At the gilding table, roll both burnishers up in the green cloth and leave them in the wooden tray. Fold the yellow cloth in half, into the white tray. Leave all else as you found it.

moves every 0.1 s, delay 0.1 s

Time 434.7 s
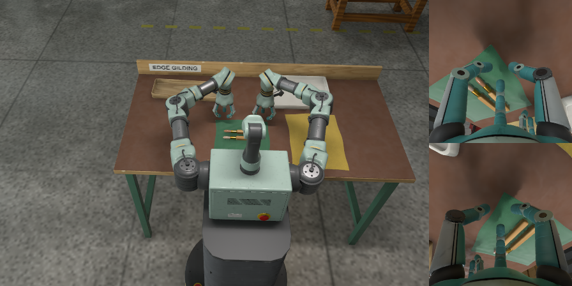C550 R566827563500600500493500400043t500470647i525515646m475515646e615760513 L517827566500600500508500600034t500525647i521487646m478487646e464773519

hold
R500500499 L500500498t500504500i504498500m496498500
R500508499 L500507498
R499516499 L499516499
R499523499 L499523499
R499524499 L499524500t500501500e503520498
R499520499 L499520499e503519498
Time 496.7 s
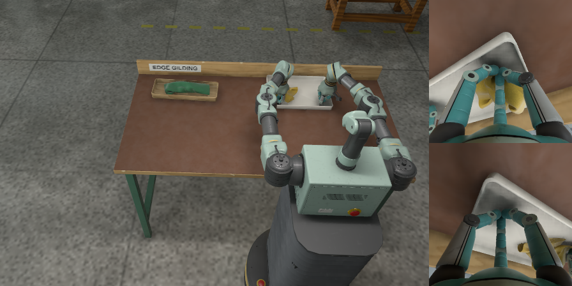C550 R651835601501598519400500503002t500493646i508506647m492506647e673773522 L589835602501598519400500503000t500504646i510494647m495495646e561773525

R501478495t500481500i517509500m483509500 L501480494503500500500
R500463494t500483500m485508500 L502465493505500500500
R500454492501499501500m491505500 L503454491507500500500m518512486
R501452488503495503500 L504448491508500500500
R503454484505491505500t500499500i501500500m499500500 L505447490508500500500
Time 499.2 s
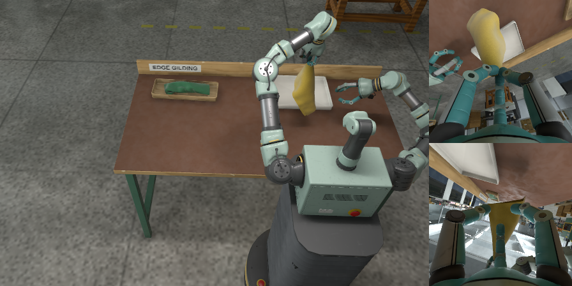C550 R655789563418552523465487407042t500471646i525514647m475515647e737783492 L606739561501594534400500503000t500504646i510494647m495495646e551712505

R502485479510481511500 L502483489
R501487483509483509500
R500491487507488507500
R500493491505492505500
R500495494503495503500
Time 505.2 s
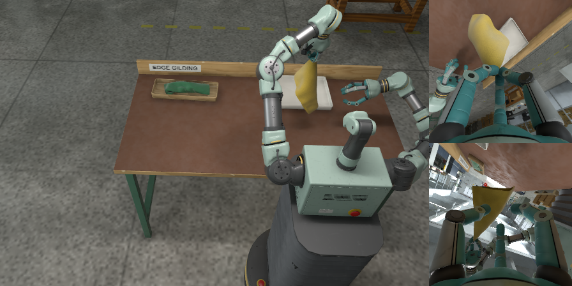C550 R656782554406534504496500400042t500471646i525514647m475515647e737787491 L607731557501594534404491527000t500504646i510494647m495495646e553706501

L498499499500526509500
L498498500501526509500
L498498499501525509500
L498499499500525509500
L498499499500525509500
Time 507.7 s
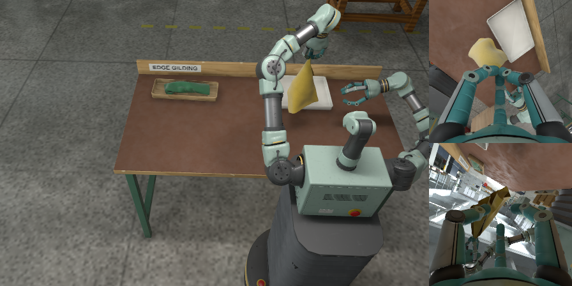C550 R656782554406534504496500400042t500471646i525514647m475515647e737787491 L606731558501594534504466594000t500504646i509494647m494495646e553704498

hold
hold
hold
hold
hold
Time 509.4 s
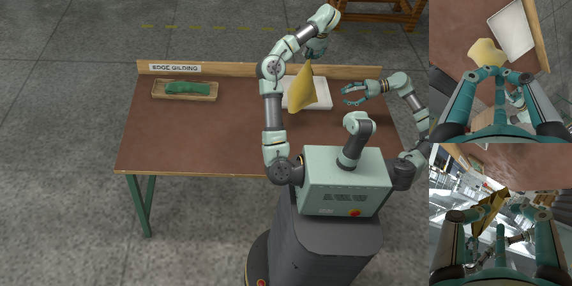C550 R656782554406534504496500400042t500471646i525514647m475515647e737787491 L606731558502594534504466594000t500504646i509494647m494495646e553704498

R467498499500492500500t500489500
R461497499500490500500
R458498499500489500500
R459498498501489500500t500499500
R464498498501491500500 L499499498
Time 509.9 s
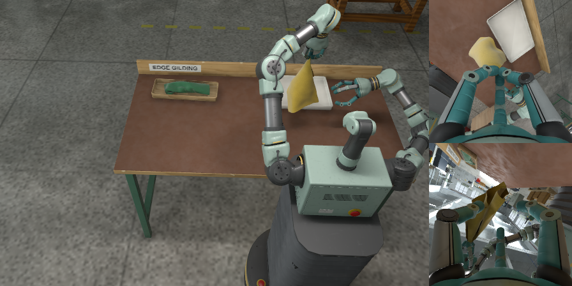C550 R644782554406534493507500400065t500459647i535520647m465520647e729787499 L606731558501594534504466594000t500504646i509494647m494495646e553704498

R471498498501493500500
R482498498500496500500
R491498499
L499499498
hold
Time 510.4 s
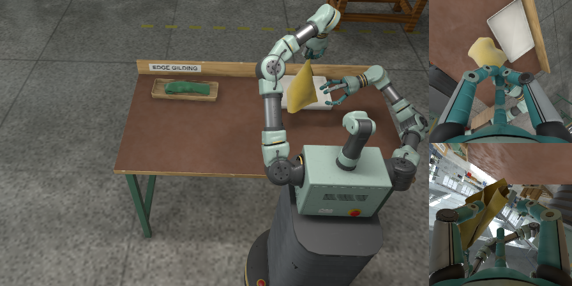C550 R633782554407534484517500401066t500459647i535520647m465520647e721786505 L606731558502594534504466594000t500504646i509494647m494495646e553703498

hold
hold
hold
hold
hold
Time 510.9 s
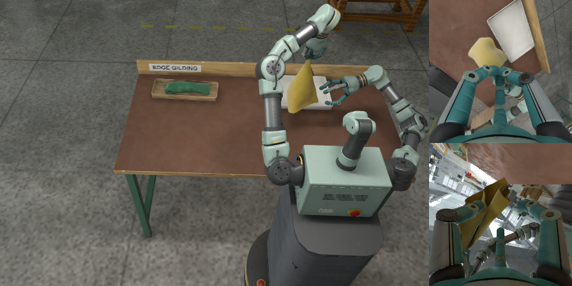C550 R633782554407534484517500401066t500459647i535520647m465520647e720786505 L606731558502594534504466594000t500504646i509494647m494495646e553704498

R496500495502506500500
R493500492504512500500
R490501489507517500500
R490500488507519501500
R488501487508520502500
R486501488507519502500
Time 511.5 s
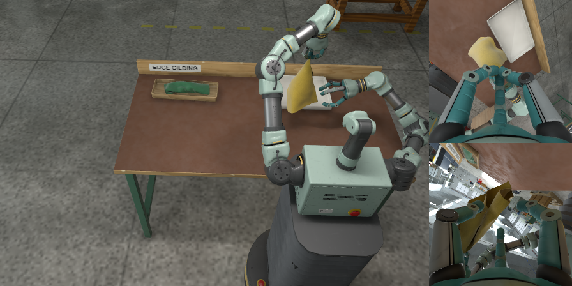C550 R631783552406535501501506400066t500459647i535520647m465520647e726790500 L606731558502594534504466594000t500504646i509494647m494495646e553704498

R484502491506514502500
R482503496503509501500
R481505499
R481504501
R486503501
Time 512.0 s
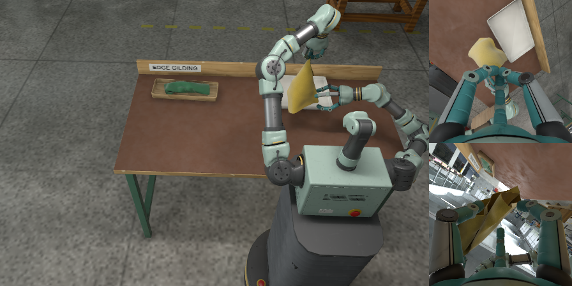C550 R624784550408532522482513403066t500459647i535520647m465520647e729793497 L606731558502594534504466594000t500504646i509494647m494495646e553704498

hold
hold
hold
hold
hold
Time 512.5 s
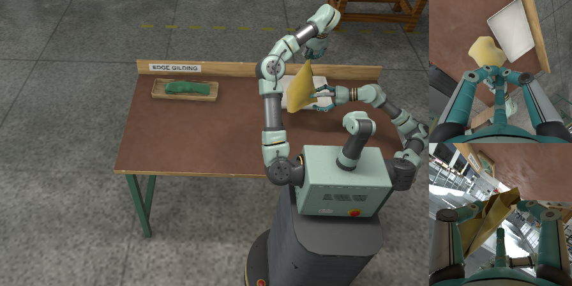C550 R621785551408532522481513403066t500459647i535520647m465520647e727794499 L606731558502594534504466594000t500504646i509494647m494495646e553704498

Rt500505500i495497500m505497500
hold
Rt500506500i495497500m505497500
Rt500506500i495497500m505497500
Rt500506500i495497500m505497500
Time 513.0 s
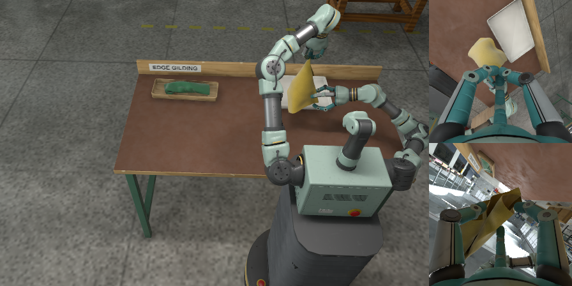C550 R621785551408532522481513403054t500465647i530517647m470518647e727794499 L606731558502594534504466594000t500504646i509494647m494495646e553704498

Rt500506500i495497500m505497500
Rt500506500i495497500m505497500
Rt500506500i495497500m505497500
Rt500506500i495497500m505497500
Rt500506500i495497500m505497500
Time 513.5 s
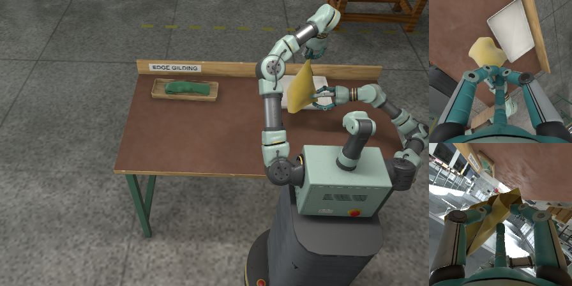C550 R621785551408532522481513403036t500475647i523513647m477513647e727794499 L606731558502594534504466594000t500504646i509494647m494495646e553704498

Rt500506500i495497500m506497500
Rt500506500i495497500m506497500
Rt500506500i495497500m506497500
Rt500506500i495497500m506496500
Rt500506499i495497499m506496499
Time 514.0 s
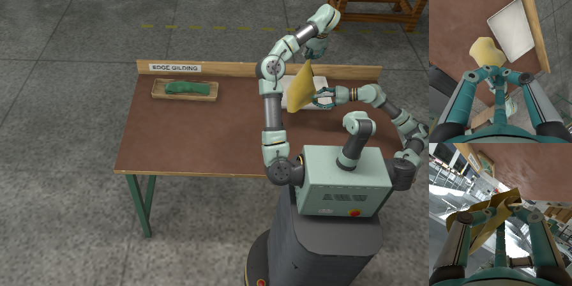C550 R621785551408532522481513403018t500484647i516509647m486509647e727794499 L606731558502594534504466594000t500504646i509494647m494495646e553704498

Rt500506499i494497499m506496499
Rt500505500i495497500m506497500
Rt500504500i496498500m505497500
Rt500505500i495497500m506496499
Rt500507499i494496499m507495498
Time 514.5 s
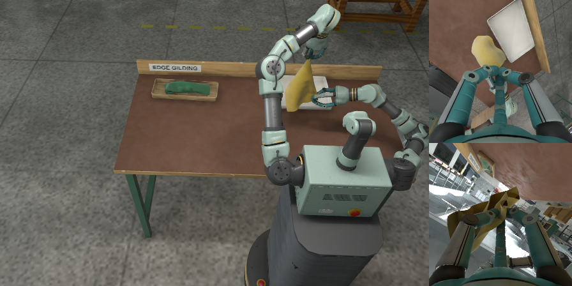C550 R621785551408532522481513403006t500489648i510506648m491506648e727794499 L606731558502594534504466594000t500504646i509494647m494495646e553704498

Rt500502499i493496499m504497498
Rt500507496i493495496m509494495
Rt500514492i485490490m517489489
Rt500520489i479487484m524486483
Rt500521488i479486484m525484481
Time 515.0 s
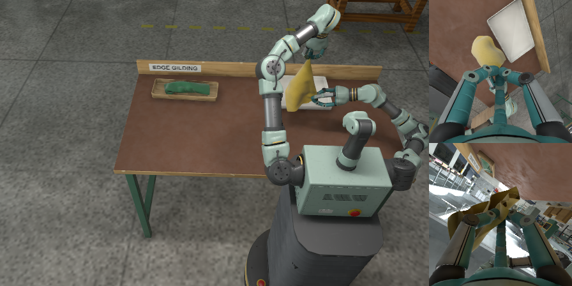C550 R621785551408532522481513403002t500490648i505506647m493506649e727794499 L606731558502594534504466594000t500504646i509494647m494495646e553704498

Rt500521489
hold
hold
hold
hold
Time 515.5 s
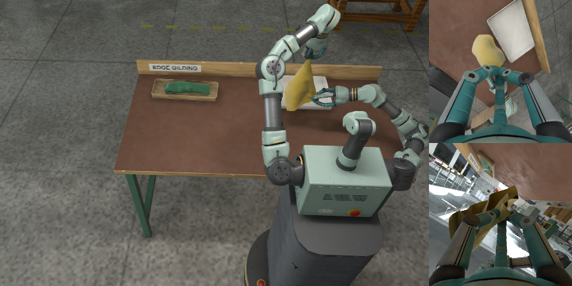C550 R621785551408532522481513403001t500491648i504506646m494507648e727794499 L606731558502594534504466594000t500504646i509494647m494495646e553704498

hold
hold
hold
R502498500501501496500 L497504499
R504497502502502492500 L495510500501500500500
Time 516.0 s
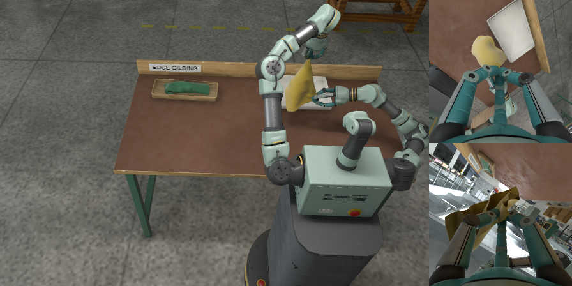C550 R621785551408532522481513403001t500491648i504506646m494507648e727794499 L606731558502594534504466594000t500504646i509494647m494495646e553704498

R507496505503503487500 L493518502502500500500e486515510
R509496507503504483500 L491523503
R510495508504504480500 L489527504503500500500
R511495508504504479500 L489528504
R511495508504504478500 L489528503503500500500
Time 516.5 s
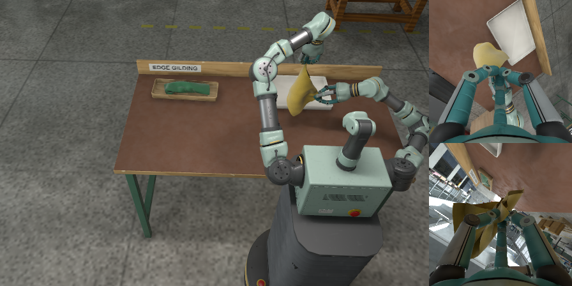C550 R625785554418550527480520404001t500491648i504506646m494507648e727784501 L603740560501593536504464593000t500504646i509494647m494495646e548708502

R511495508504504478500 L490528503
R512495508504505478500 L490527503503500499500
R512495508504505479500 L490528504
R512495508504505479500 L490528503503500500500
R511495508504504479500 L490528504
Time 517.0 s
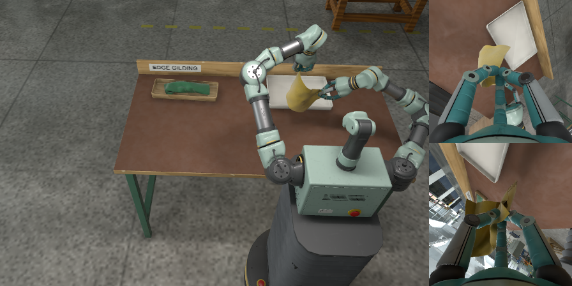C550 R631784558439571535482530406001t500491648i504506646m494507649e725767504 L599752562502592540503460592000t500504646i509494647m494495646e539716505

R511496508504504478500 L490528503502500500500
R511496508504504478500 L489528504502500500500
R511496508504505479500 L489528503503500500500
R511496508504505479500 L489528503503500500500
R511496508504505479500 L490528503503500500500
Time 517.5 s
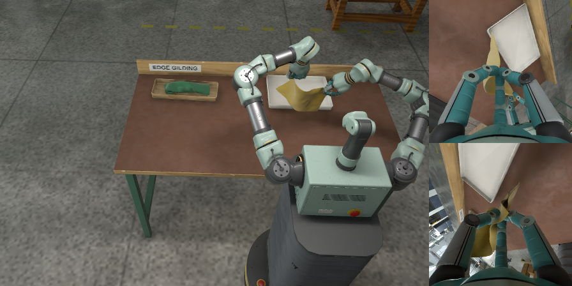C550 R637784562465584541487539409001t500491648i504506646m494507649e719752507 L595765565502590543503457590000t500504646i509494647m494495646e533723508

R511496508504505478500 L491528504
R510496508504504479500 L491527504502500500500
R510497508503504480500 L491526504502500500500
R508497506503503484500 L493520502503500500500
R507497504502503488500 L495514501
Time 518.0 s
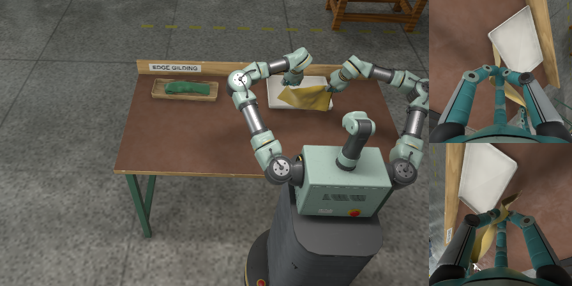C550 R642783566494589546495546411001t500491648i504506646m494507649e710739508 L591776567502589546503454589000t500504646i509494647m494495646e527731509

L497507500
hold
L500500499
hold
hold
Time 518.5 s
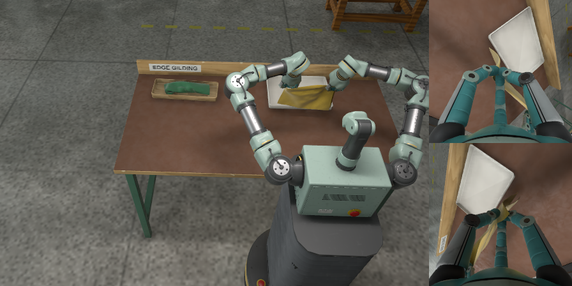C550 R644783567502588547497547412001t500491648i504506646m494507649e706735508 L590779567502588547503453588000t500504647i509494647m494495646e525734510

hold
hold
L502498499
hold
hold
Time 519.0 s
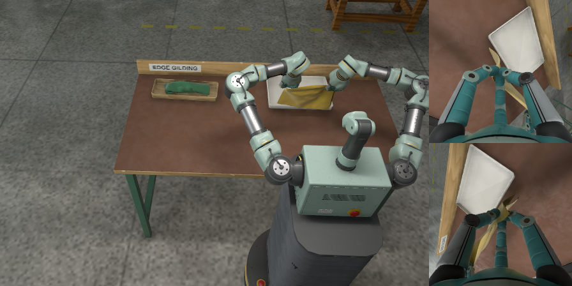C550 R644783567502588547497547412001t500491648i504506646m494507649e706735508 L590779567502588547503453588000t500504647i509494647m494495646e525733510

hold
hold
hold
hold
hold
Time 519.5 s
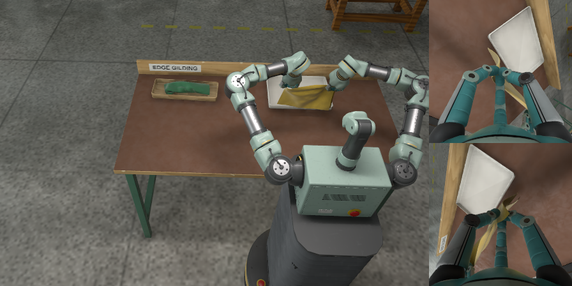C550 R644783567502588547497547412001t500491648i504506646m494507649e706735508 L590779567502588547503453588000t500504647i509494647m494495646e526733510

hold
hold
hold
hold
hold
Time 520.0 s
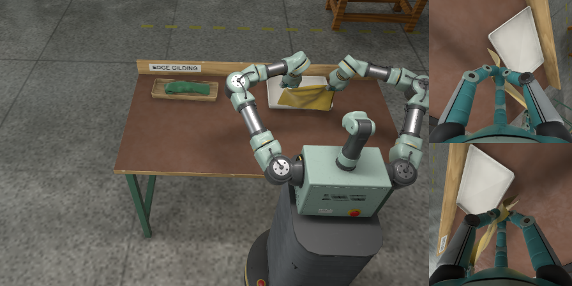C550 R644783567502588547497547412001t500491648i504506646m494507649e706735508 L590779567502588547503453588000t500504647i509494647m494495646e526733510

hold
hold
hold
R500499500501500500500 L500498500
R500500508503500500500 L500499508502500500500
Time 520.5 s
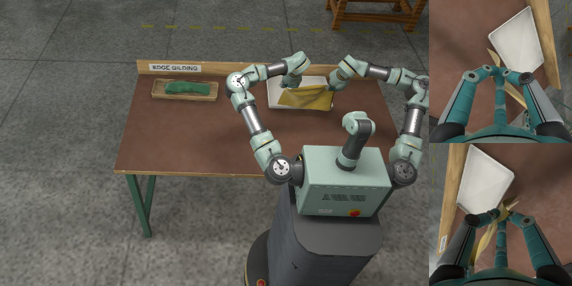C550 R644783567502588547496547412001t500491648i504506646m494507649e706735508 L590779567502588547503453588000t500504647i509494647m494495646e526733510

R500501519505500500500 L500501518505500500500
R500503534508500500500 L500503533508500500500
R500504545510500500500 L500504545511500500500
R501505553512500500500 L500505553513500500500
R501504556513500500500 L500505556513500500500
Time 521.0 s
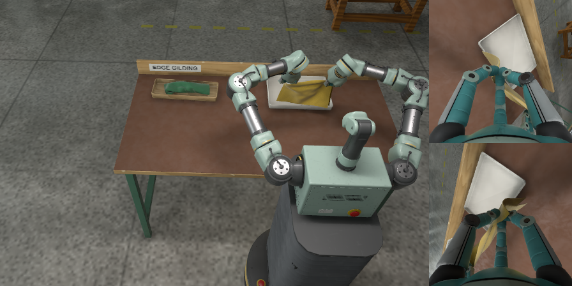C550 R644784579502584555497555416001t500491648i504506646m494507649e704738510 L591780579502584555503445584000t500504647i509494647m494496646e528736512

R501504556514499500500 L500505556514500500500
R501504556514500500500 L500504556514500500500
R500505556515500500500 L500505556514500500500
R500505556514500500500 L500504556514500500500
R500505556515499500500 L500505556514500500500
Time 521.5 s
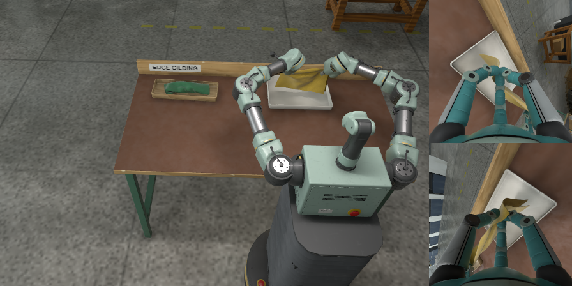C550 R645786601502573568497568427001t500491648i504506646m494507649e697746515 L591783601502574568503432574000t500504647i509494647m494496646e535744518

R500504556514500500500 L500505556515500500500
R501504556515500500500 L500505556515500500500
R500505556514500500500 L500505555514500499500
R500509551513500500500 L500509551513500500500
R500514544511500500500 L500514544512500500500
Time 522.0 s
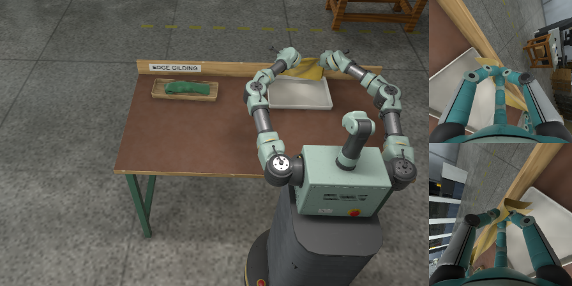C550 R646788628503558582498582442001t500491648i504506646m494507649e685757520 L592785628503558581502419558000t500504647i509495646m494496646e546755523

R501522528509500500500 L499522529
R501527514 L499527515
R502531500501500500500 L499531501501500500500
R501531491496500500500 L501532491497500500500
R502530481490500500500 L500532480491500500500
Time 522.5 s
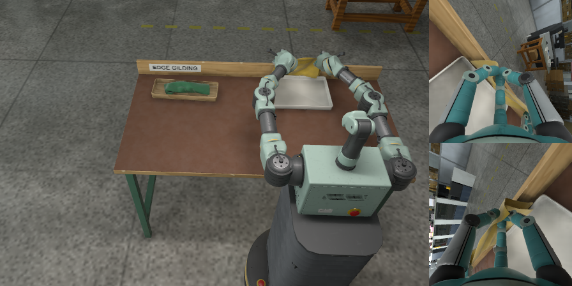C550 R646798638503551586499586449001t500491648i504506646m494507649e672767522 L592796639503551586502414551000t500504647i509495646m494496646e557765525

R501528473485500500500 L500530471485500500500
R501526467482500500500 L500529466481500500500
R502525465480500500500 L500528464480500500500
R502526465479500500500 L500528464479500500500
R502526467479500500500 L500529464479500500500
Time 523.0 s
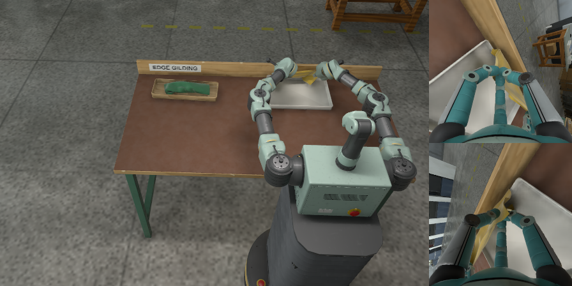C550 R646811627503569573498573431001t500491648i504506646m494507649e677769521 L592810627502569573502427569000t500504647i509495646m494496646e552767525

R501527467479500500500 L500529464479500500500
R501527467480500500500 L500529464479500500500
R501526466480500500500 L500529464479500500500
R502526467479500500500 L500529465479500500500
R502526467479500500500 L500529465480500500500
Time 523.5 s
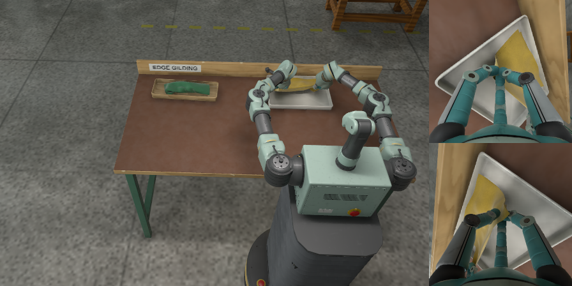C550 R646824614502587550497550413001t500491648i504506646m494507649e678769521 L591823612502587549503451587000t500504647i509495646m494496646e550767525

R501526468480500500500 L500528466480500500500
R501522472483500500500 L500524471483500500500
R501516478487500500500 L500517477487500500500
R502509486 L500509486492500500500
L499504492
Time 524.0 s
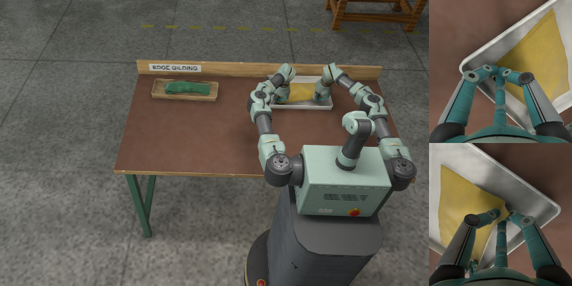C550 R646834603501596527497527404001t500491648i504506646m494507649e674771522 L591834600501596526503474596000t500504647i509495646m494496646e552770525

R501500495499500500500
hold
hold
hold
hold
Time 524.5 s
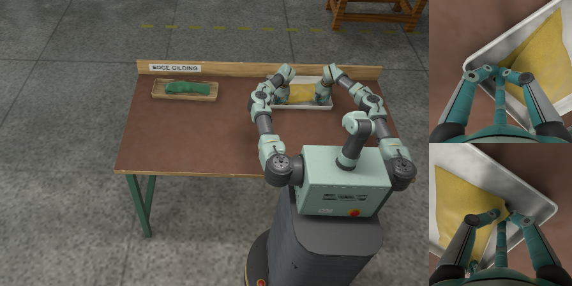C550 R646834602501597525497525403001t500491648i504507646m494507649e673772522 L591835599501597524503476597000t500504647i509495646m494496646e552770525

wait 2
R501498497t500517490i485487487m520485484 L500498498t500486492i483510488m516510489
R501497497t500503495i498495495m506493492 L500497498t500501497i495503495m503502496
Rt500488498i514504499m489503497 L500496498t500514500i510494499m488494500
R501496498t500483499i519507501m483507499 L500496499t500518500i515491500m483490501
R501496497t500483500i520509502m482509500 L500495498t500520501i516490502m483489502
R500495497t500492501i510505502m490506501 Lt500512501i509495502m491494502
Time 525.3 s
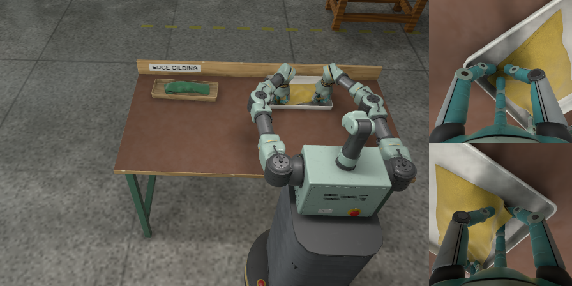C550 R646834602501597525497525403026t500477646i517510646m483510646e673772522 L591834599501597524503476597025t500519646i518490645m482490646e552770525

L501495498i503498501m497498501
R501494497 L500494498t500501500
R501487493 L499487498
R502478489 L498478497
R505470483 L496469493
